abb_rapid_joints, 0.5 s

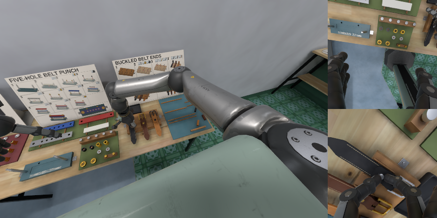R joints 78 2 -98 75 -77 -11 125, 515 52 58, 4 2 -100, 80 60 4, 4, tips 0 -11 144, 23 101 130, 0 10 147, -23 101 130. L joints 153 60 -136 128 -84 29 -123, 399 339 346, 0 0 -100, 0 -100 0, 126, tips 0 76 145, 23 -74 147, 0 -74 147, -23 -74 147. Torso joints 787. Base. Head -22 54. Camera 122 -25 704, 54 -22 -81, -37 -93 0
T_ROB_R: MoveAbsJ [78.3,1.8,-97.7,74.5,-77.4,-11.1,125.5], vmax, fine, tool0;
T_ROB_R: g_MoveTo 3.6;
T_ROB_R: Set_thumb [0.0,-10.8,144.2];
T_ROB_R: Set_index [23.0,101.5,129.9];
T_ROB_R: Set_middle [0.0,10.4,146.7];
T_ROB_R: Set_ring [-23.0,100.9,130.4];
T_ROB_L: MoveAbsJ [152.9,60.4,-135.5,127.5,-83.8,28.7,-123.2], vmax, fine, tool0;
T_ROB_L: g_MoveTo 126.1;
T_ROB_L: Set_thumb [0.0,75.7,144.9];
T_ROB_L: Set_index [23.0,-74.0,146.6];
T_ROB_L: Set_middle [0.0,-74.0,146.6];
T_ROB_L: Set_ring [-23.0,-74.0,146.6];
Set_torso [786.7];
Set_base [0.0,0.0,0.0];
Set_head [-22.0,54.0];

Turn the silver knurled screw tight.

T_ROB_R: MoveAbsJ [78.3,1.7,-97.8,74.4,-77.3,-11.0,125.2], vmax, fine, tool0;
T_ROB_R: g_MoveTo 8.2;
T_ROB_R: Set_thumb [0.0,-14.2,146.5];
T_ROB_R: Set_index [23.0,102.3,128.7];
T_ROB_R: Set_middle [0.0,10.9,146.5];
T_ROB_R: Set_ring [-23.0,102.4,128.6];
Set_head [-21.8,54.1];
